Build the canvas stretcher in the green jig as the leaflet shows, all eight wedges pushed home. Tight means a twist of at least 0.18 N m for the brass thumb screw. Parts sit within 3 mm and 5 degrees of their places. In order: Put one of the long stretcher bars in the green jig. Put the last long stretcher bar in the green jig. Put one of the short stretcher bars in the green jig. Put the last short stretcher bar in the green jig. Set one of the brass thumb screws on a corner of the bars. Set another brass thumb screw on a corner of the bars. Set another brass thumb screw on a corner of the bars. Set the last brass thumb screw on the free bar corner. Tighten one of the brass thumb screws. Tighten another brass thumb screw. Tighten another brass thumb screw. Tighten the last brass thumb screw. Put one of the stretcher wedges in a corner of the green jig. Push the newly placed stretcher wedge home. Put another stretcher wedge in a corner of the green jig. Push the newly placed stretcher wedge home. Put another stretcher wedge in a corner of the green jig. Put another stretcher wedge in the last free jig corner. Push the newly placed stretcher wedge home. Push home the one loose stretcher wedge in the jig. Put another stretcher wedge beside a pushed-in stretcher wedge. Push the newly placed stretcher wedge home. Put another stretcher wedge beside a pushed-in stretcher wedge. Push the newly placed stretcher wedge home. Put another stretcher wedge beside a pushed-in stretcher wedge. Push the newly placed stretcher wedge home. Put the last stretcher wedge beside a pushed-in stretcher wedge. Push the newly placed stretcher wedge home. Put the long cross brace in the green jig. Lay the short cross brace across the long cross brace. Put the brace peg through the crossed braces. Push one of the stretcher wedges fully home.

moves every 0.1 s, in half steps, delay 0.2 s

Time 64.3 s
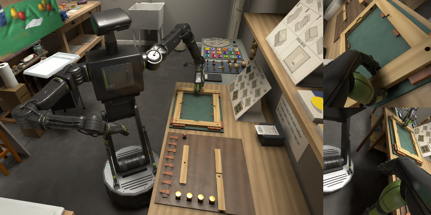C538 R433691435500600500550500587096t515488623i521606624m504606625r487607622l472604602e351638421 L558718589507600499513500599035t515478624i524429625m507428625r490457556l478458551e526608596

L496504501501500504500
L500508500501500504500
L500512498m499511497
L500510498
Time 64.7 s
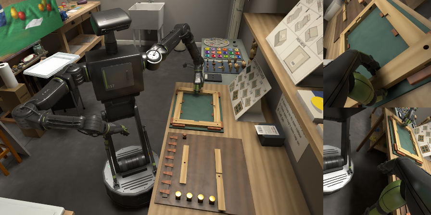C538 R433691435500600500550500587096t515488623i521606624m504606625r487607622l472604602e351638421 L557720589506600499513500599035t515478624i524428625m507428625r490457556l478458551e527609595

L500510498t502476493i499513497
Lt502474493i499514497m499512496
Lt502473492
Lm500512496
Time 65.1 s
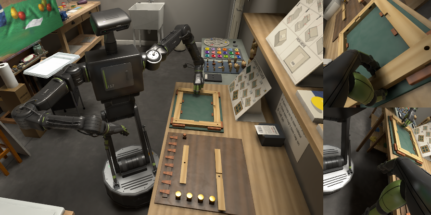C538 R433691435500600500550500587096t515488623i521606624m504606625r487607622l472604602e351638421 L557720589506600499512500599034t515478624i524429625m506428625r490457556l478458551e527610595

L500502498
L500488498
L500476500
L498466500t502475493m499511497
L496468497499500496500t502477494i498513497m499510497
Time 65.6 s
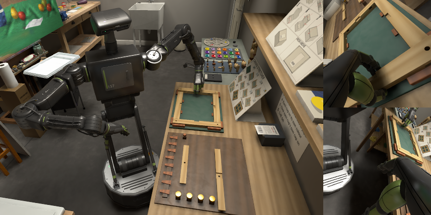C538 R434691435500600500550500587096t515488623i521606624m504606625r487607622l472604602e351638421 L557718589506600499512500599034t515478624i524429625m506428625r490457556l478458551e526608595

L495478493496500487500t502478494i498512497
L496488491495500485500t502479494m500509497
Lt502479495i499511497
Lt502480495
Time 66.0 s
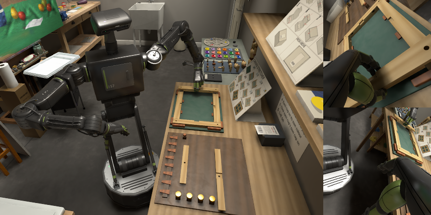C538 R433691435500600500550500587096t515488623i521606624m504606625r487607622l472604602e351638421 L557714588513599497513501599035t515478624i523429625m506428625r490457556l478458551e522604597

hold
Lt502478494i499512497m499510497
Lt502477494i499513497
hold
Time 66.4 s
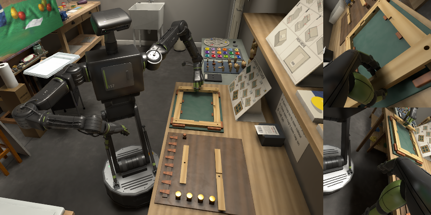C538 R433691435500600500550500587096t515488623i521606624m504606625r487607622l472604602e351638421 L557714588514599497513502599035t515478624i524429625m506428625r490457556l478458551e522604597

L496496497t502476493m500511497
hold
hold
hold
L500508498501500496500
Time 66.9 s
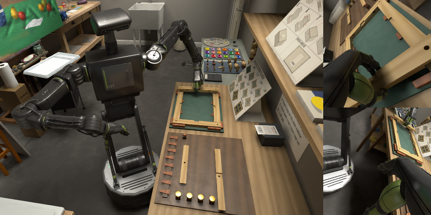C538 R433691435500600500550500587096t515488623i521606624m504606625r487607622l472604602e351638421 L557714587514599497513502599034t515478624i524429625m506428625r490457556l478458551e521604597

L502516498503500494500t502477494m500510497
L498512498
L494504499
L494504499499500504500t502478495i498512498
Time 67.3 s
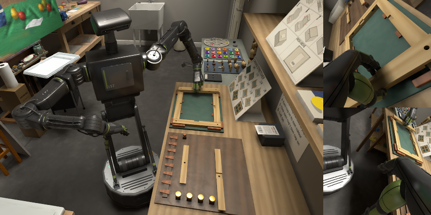C538 R433691435500600500550500587096t515488623i521606624m504606625r487607622l472604602e351638421 L558716587516599498513500599035t515478624i524429625m507428625r490457556l478458551e521605598

L498508500501500506500
L503506505501500504500
L506502511t502480495i499511497m499509497
L503500507500500498500t502482495i499510497m499508497
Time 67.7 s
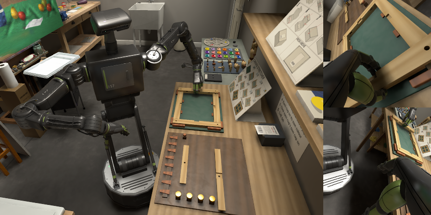C538 R433691435500600500550500587096t515488623i521606624m504606625r487607622l472604602e351638421 L557718587513599498513500599035t515478625i524429626m507428625r490457556l478458551e523607597

L500502502499500496500t502483496m499507498
L496502501i499510498
L492500500t502478494i498513497m500510497
L494502501502500502500t502476493i498514497m500512496
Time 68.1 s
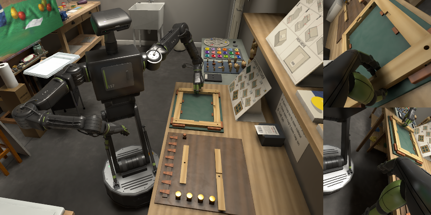C538 R433691435500600500550500587096t515488623i521606624m504606625r487607622l472604602e351638421 L558719589514599497512501599035t515478624i524428625m506428625r490457556l478458551e523609598

L498504500
L500508498502500502500
L500512498
L500508498
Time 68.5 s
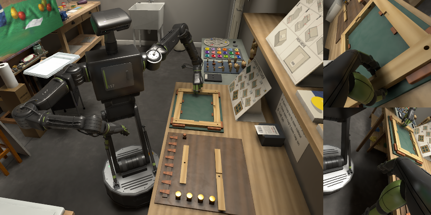C538 R433691435500600500550500587096t515488623i521606624m504606625r487607622l472604602e351638421 L557720589513599498513500599034t515477624i523428625m506428625r490457556l478458551e524609598

Lt502477494i499513497m499511497
hold
hold
Lt501489498i499507499m500505499
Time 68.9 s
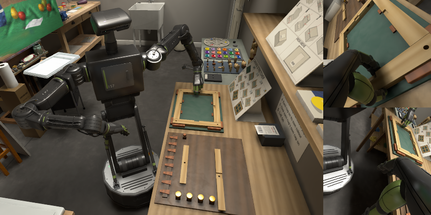C538 R433691435500600500550500587096t515488623i521606624m504606625r487607622l472604602e351638421 L557722589513599498513500599035t515478624i524428626m506427625r490457556l478458551e524610598

Lt500499500i499500500m501500500
Lt500502500i500498500m500498500
Lt500504500i500496500m500496500
Lt500506500i500494500m500494500r500501502l500501501
Li500495500r500500504l501503503
Lm500498500r500501504l501502505
Lt500501500l500501503
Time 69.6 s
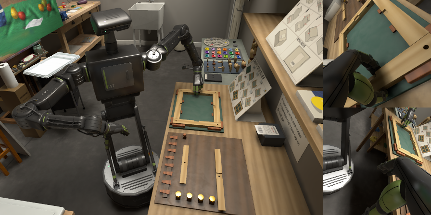C538 R433691435500600500550500587096t515488623i521606624m504606625r487607622l472604602e351638421 L557722589513599498513500599046t515483625i523423626m506422626r490457557l478459552e524611598

Lr500503504l500500502
Li500501500r500502505l500499503
L498494500
L498490500l501500503
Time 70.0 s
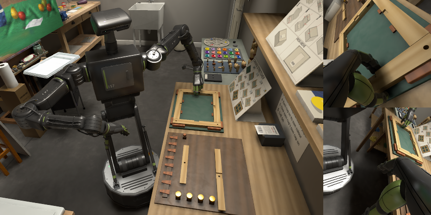C538 R433691435500600500550500587096t515488623i521606624m504606625r487607622l472604602e351638421 L557722589513599498513500599049t515485625i523421626m506421626r490459562l478461556e524610598

L498482498r500500501l500500502
L500474498
L498462498l500500501
L498448498
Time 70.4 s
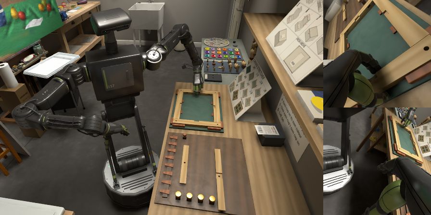C538 R433691435500600500550500587096t515488623i521606624m504606625r487607622l472604602e351638421 L557719589513599498513500599049t515485625i523422626m506421626r490460566l479461559e523608597

L498440500e481456494
L498440500e481458494
L498452498e487468493
hold
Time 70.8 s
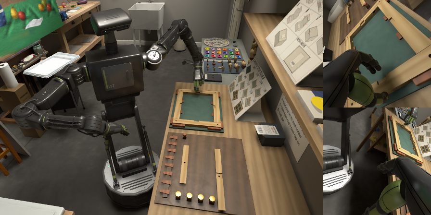C538 R433691435500600500550500587096t515488623i521606624m504606625r487607622l472604602e351638421 L557708589513599499513500599049t515485625i523422626m506421626r490460566l479461560e520598596

hold
L500498500
hold
B502498503
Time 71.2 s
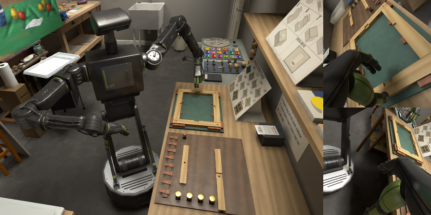C538 R433691435500600500550500587096t515488623i521606624m504606625r487607622l472604602e351638421 L557704589513599498513500599049t515485625i523422626m506421626r490460566l479461560e519597595

B509492512
B520484524
B530476537
B538470547
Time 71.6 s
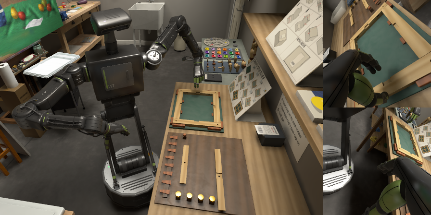C538 R435691434500600500548500588096t515488623i521606624m504606625r487607622l472604602e353638413 L555705590513599498510501599049t515485625i523422626m506421626r490460566l479461560e515596593

B545466554
B549463558
L502502500 B550462561
B549463561
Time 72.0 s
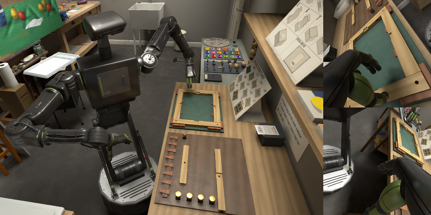C538 R441691413500600500535500594096t515488623i521606624m504606625r487607622l472604602e365638380 L538704585513599501496500600049t515485625i523422626m506421626r490460566l479461560e497596584

B546465557
B541469549
B533474540
B524481530
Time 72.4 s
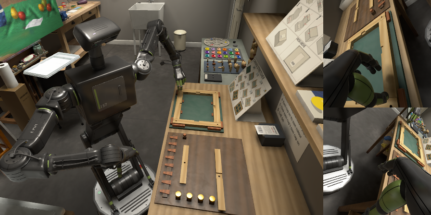C538 R455691392500600500517500598096t515488623i521606624m504606625r487607622l472604602e384638348 L519704579513599503478500598049t515485625i523422626m506421626r490460566l479461560e479597571

B513489518
hold
hold
hold
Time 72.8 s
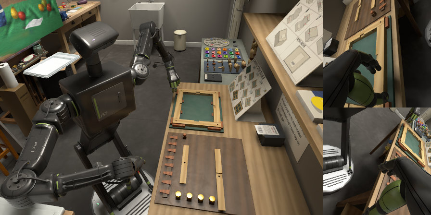C538 R462692383500600501510499600096t515488623i521606624m504606625r487607622l472604602e392637337 L511704574512599504471500596049t515485625i523422626m506421626r490460566l479461560e473597566

hold
hold
hold
hold
